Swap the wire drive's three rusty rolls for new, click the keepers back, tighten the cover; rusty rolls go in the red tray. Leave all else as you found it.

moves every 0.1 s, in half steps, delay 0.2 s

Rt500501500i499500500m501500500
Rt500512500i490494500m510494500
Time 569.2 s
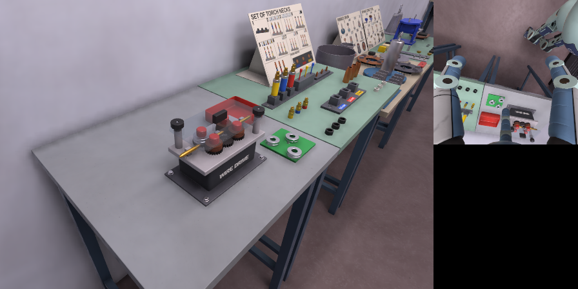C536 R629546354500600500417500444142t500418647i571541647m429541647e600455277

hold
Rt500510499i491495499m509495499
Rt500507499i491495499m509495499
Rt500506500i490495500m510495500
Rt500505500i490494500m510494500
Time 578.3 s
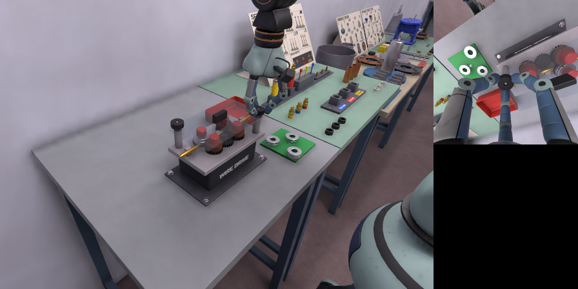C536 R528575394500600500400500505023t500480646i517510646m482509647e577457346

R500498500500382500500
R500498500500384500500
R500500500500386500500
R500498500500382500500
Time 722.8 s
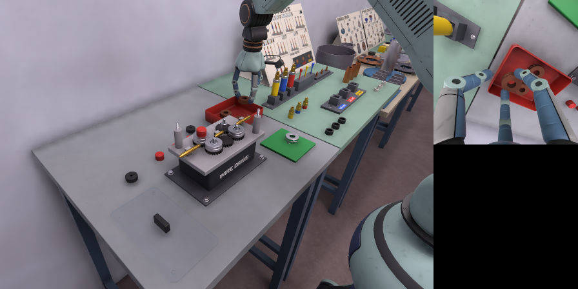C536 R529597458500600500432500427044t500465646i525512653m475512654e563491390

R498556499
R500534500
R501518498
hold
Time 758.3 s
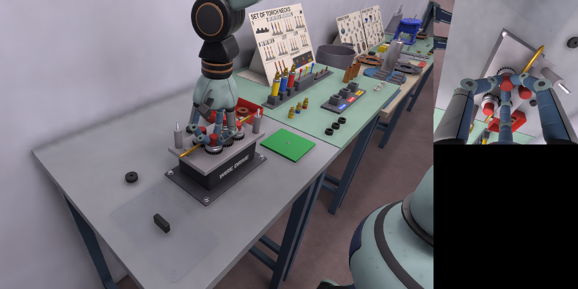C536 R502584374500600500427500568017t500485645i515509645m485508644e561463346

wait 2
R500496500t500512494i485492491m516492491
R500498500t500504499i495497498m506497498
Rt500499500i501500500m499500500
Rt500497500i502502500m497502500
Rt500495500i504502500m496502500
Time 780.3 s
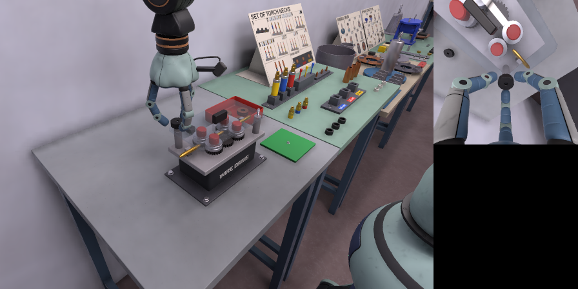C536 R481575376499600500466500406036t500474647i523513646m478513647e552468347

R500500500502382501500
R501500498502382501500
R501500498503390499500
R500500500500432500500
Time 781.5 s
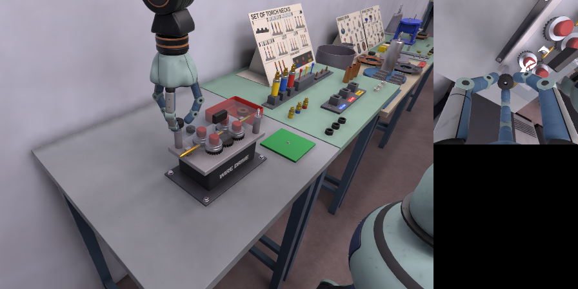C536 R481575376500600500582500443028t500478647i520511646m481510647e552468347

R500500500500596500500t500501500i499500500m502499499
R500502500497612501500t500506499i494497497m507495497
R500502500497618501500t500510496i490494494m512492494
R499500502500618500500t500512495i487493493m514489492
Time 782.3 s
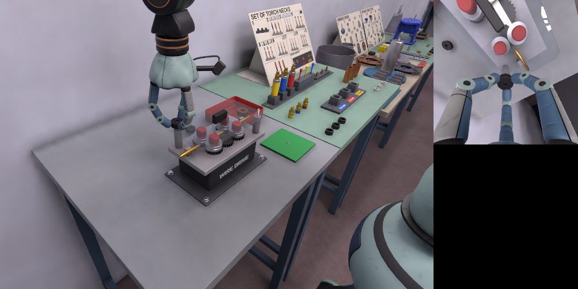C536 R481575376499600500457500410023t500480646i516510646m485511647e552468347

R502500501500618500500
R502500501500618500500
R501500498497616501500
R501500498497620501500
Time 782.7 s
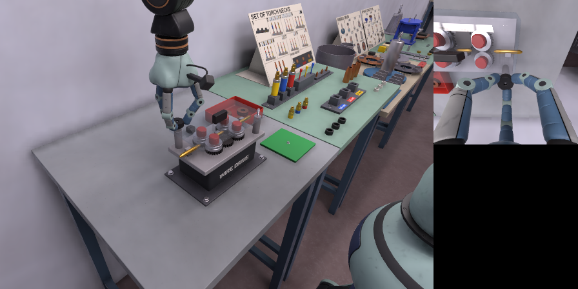C536 R481575376500600501403500477023t500480646i517510646m485512647e552468347

R501500498498618499500
R501500498500618500500
R501500498500618500500
R501500498499620502500
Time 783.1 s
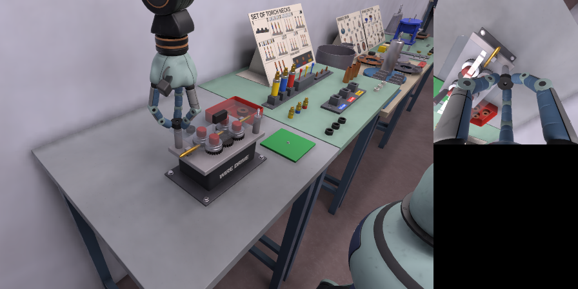C536 R481575376500600500421500561023t500480646i517510646m485512647e551468348

R501500498497618501500m512488492
R501500498497618501500
R499500497500618500500
R499500497500618500500
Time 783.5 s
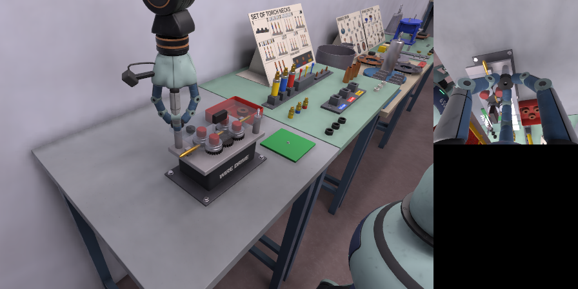C536 R481575376500600500499500600023t500480646i517510646m485511647e552468348

R499500497500616500500
R498500499500616500500
R498500499499618502500
R498500499499618502500
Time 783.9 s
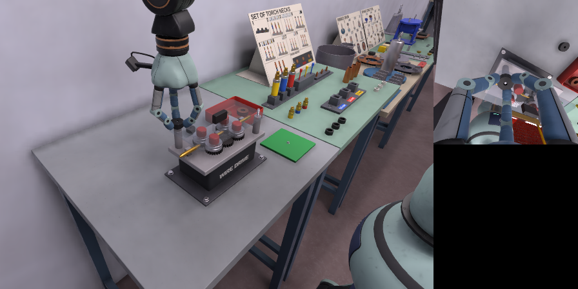C536 R481575376500600500578500563023t500480646i517510646m485511646e552468347

R498500499500612500500
R498500499500566500500
R498500499500524500500
R498500499500504500500
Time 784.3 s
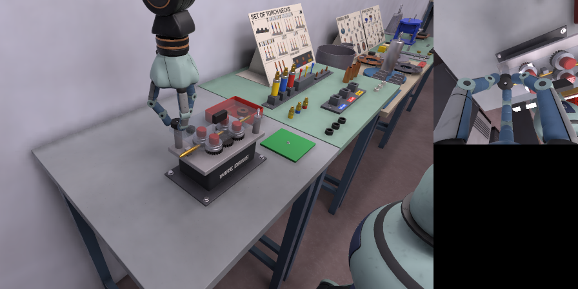C536 R481575376500600500599500486023t500480646i517510646m485511646e552468347

hold
Rt500508496i492495496m509491495
R499500502500494500500t500503499i497498499m503497499
R499500502500482500500t500499500i501500500m499500500
R498500499500444500500t500497500i503501500m497501500
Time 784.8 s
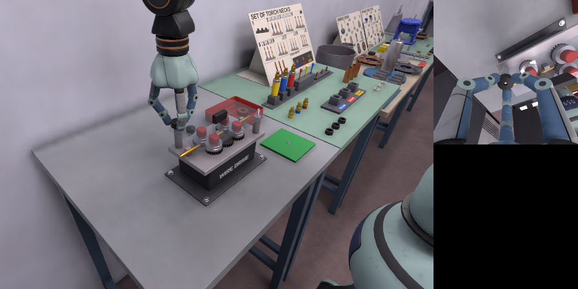C536 R481575376500600500598500482023t500480646i517510646m485511646e552468347

R498500499500404500500t500495500i504502500m497502500
R500500500500384500500
R500500500502384501500t500498500m497502500
R500500500502384501500i501500500m497501500
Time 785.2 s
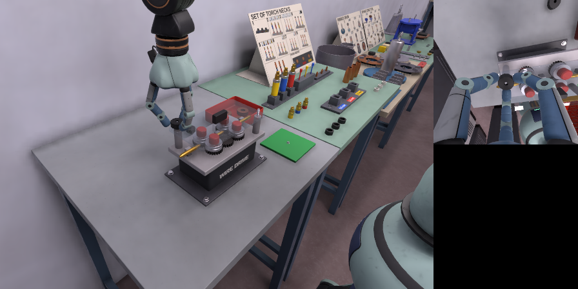C536 R481575376500600500597500523030t500477646i520512646m482512647e551468347

R500500500500382500500i501500500m497500500
R500500500500384500500
R500500500500382500500m499499500
R500500500502382501500
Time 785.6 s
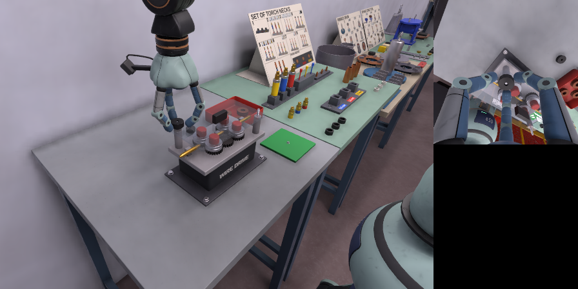C536 R481575376500600500544500590035t500475646i521513646m479514647e552468347

R500500500502384501500
R500500500501384498500i501500500
R500500500501382498500
R500500500500382500500
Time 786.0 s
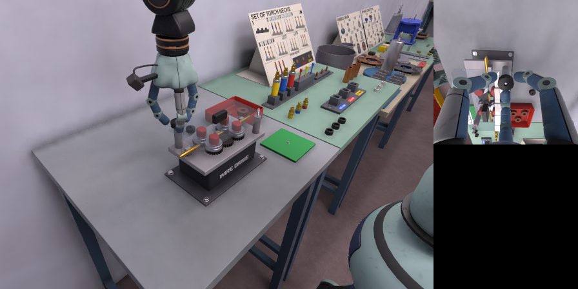C536 R481575376499600500457499590035t500475646i522513646m478513647e552468347

R502500501500382500500
R502500501502382501500
R500500500502384501500
R498500499501382498500
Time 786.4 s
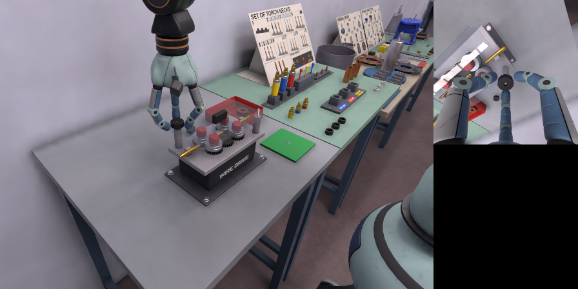C536 R481575376500600500402500522036t500475646i523513646m478513647e552468348

R498500499501384498500
R500500500502382501500
R502500501502382501500
R500500500500382500500
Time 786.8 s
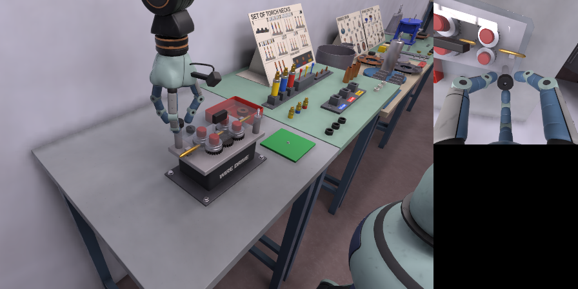C536 R481575376500600500422500438036t500475646i523513646m478513647e551468347

R500500500500384500500
R500500500502384501500
R500500500502384501500
R500500500503382499500
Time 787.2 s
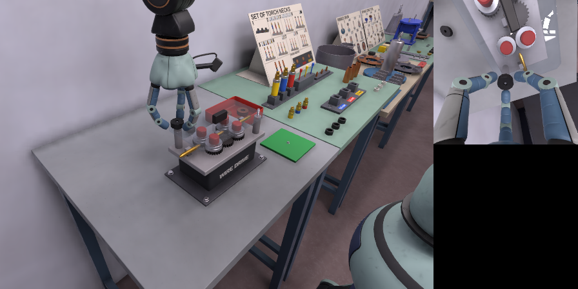C536 R481575376500600500500500400036t500475646i523513646m478513647e552468348

R500500500501392498500
R500500500500432500500
R500500500500476500500
hold
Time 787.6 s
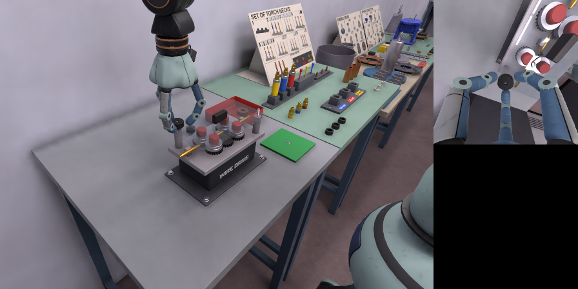C536 R481575376500600500576500435036t500475646i523513646m478513647e551468347

hold
Rt500505500i496498500m505497499
R500500500500502500500
R500500500500506500500t500505500i496498500m505497500
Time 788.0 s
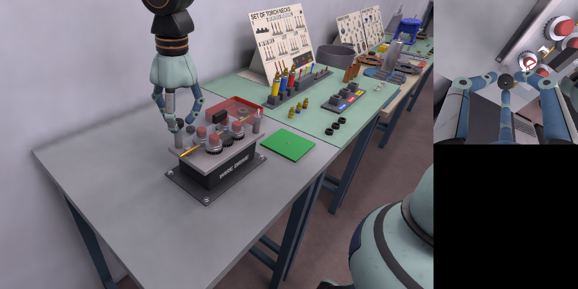C536 R481575376500600500582500443035t500475646i523513646m478513647e551468347

R500500500500516500500t500499500i496498500m504498500
R500500500500554500500t500499500i499500500m504498500
R500500500499596502500t500504499i496499499m503498499
R499500502499614502500t500509497i491496496m507494496
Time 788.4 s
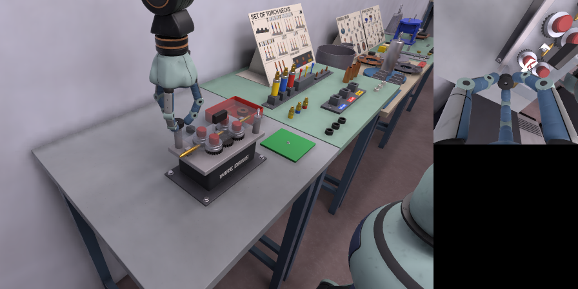C536 R481575376500600500575500434027t500478647i519510647m483511647e551468347

R499500502500616500500t500512495i487493493m512491492
R500500500498618499500t500511495i488492493m513490492
R500500500498616499500
R500500500498618499500i489493494m511490493
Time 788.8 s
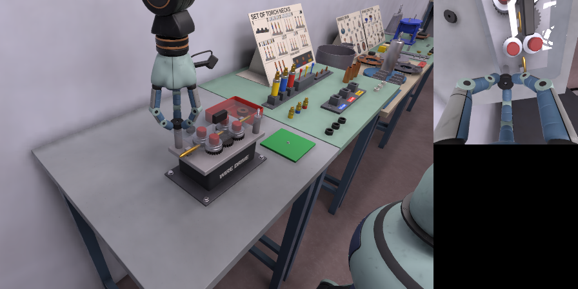C536 R481575376500600500499500400023t500480646i517510646m485512646e552468347

R502500501500620500500
R502500501500616500500
R500498500500616500500
R500498500497616501500
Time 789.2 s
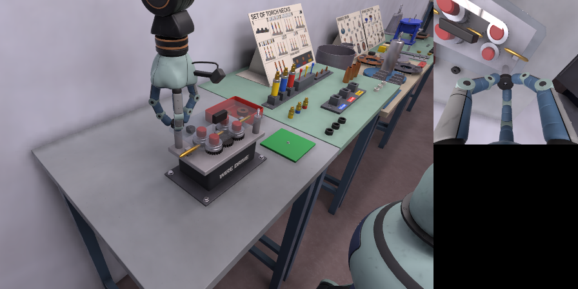C536 R481575376500600501422500438023t500480646i516510646m485512646e551468347

R503500499497616501500
R503500499500618500500
R501500498500618500500
R501500498499618502500
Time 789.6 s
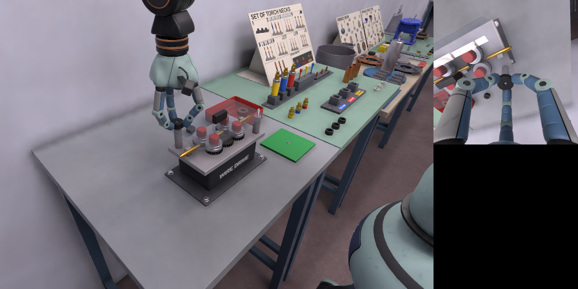C536 R481575376500600500402500522023t500480646i516510646m485512646e551468348

R501500498497620501500
R501500498498616499500
R501500498500616500500
R501498498500618500500
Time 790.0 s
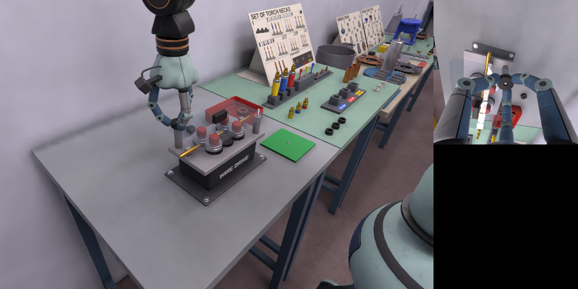C536 R481575376500600500456500590023t500480646i516510646m485512646e551468348

R499498497499618502500
R499500497499618502500
R498500499500616500500
R498500499498616499500
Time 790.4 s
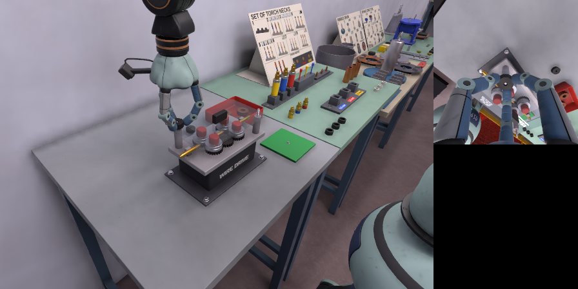C536 R481575376500600500544500590023t500480646i516510646m485512646e552468348

R498500499500616500500
R498500499500618500500
R498500499500610500500
R498500499500568500500
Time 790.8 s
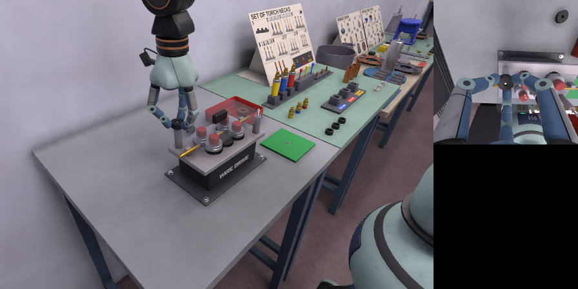C536 R481575376500600500597500523023t500480646i516510646m485512646e551469348

R498498499500522500500
hold
hold
R500500500500494500500t500505498i494496498m506494497
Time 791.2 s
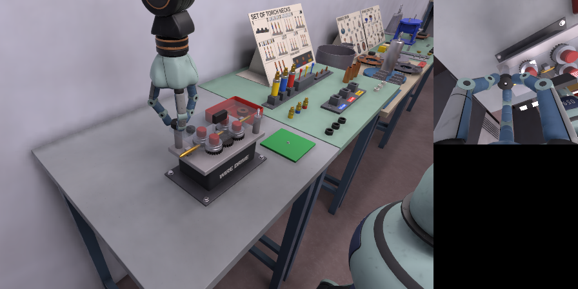C536 R481575376500600500598500482023t500480646i517510646m485512646e551469348

R500500500500482500500t500499500i499500500m501500500
R500500500500444500500t500498500i502501500m498501500
R498500499502406501500t500496500i504502500m497502500
R498500499502390501500
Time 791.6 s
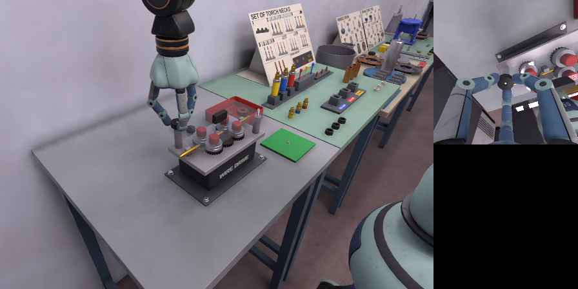C536 R481575376500600500600500493025t500479646i517512646m484512646e551469348

R500500500500384500500
R501500503500382500500i501500500m497501500
R499500502500386500500
R500500500500386500500t500499500i501500500m497500500
